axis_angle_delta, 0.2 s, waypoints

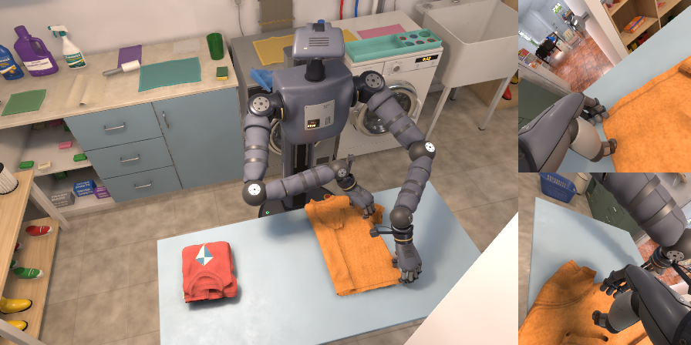R 426 67 80, 0 0 -100, 68 73 0, 37, tips 15 21 124, 21 73 125, 4 73 125, -13 73 122, -27 75 109. L 684 104 16, 0 0 -100, -100 4 0, 38, tips 15 -20 124, 21 -73 125, 4 -73 125, -13 -74 122, -28 -75 110. Base. Camera 1121 -456 1237, -65 13 -75, 26 96 -6

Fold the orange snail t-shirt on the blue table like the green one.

right position: -1.3 3.1 -0.5; rotation: 0.21 0.40 -0.89 1.1; gripper: 3.7; thumb: -0.1 0.0 0.0; index: 0.0 0.0 0.0; middle: 0.0 -0.1 0.0; ring: 0.0 0.1 0.0
left position: 0.0 0.0 -0.2; rotation: 0.16 0.99 0.01 0.2; gripper: 3.9; thumb: 0.0 0.0 0.0; index: 0.0 -0.2 0.1; middle: 0.0 0.0 0.0; ring: 0.0 0.1 0.0; little: 0.0 0.0 0.0
base: 0.0 0.0 0.0
